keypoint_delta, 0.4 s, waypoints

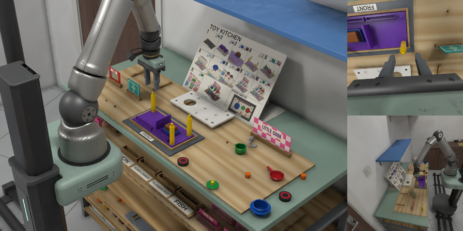R -85 948 1666, 1 100 0, -64 0 77, 44. Base. Camera 1094, 0 55 84, 100 0 0

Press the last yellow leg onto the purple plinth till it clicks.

R434484551499500499499500499 B500500500
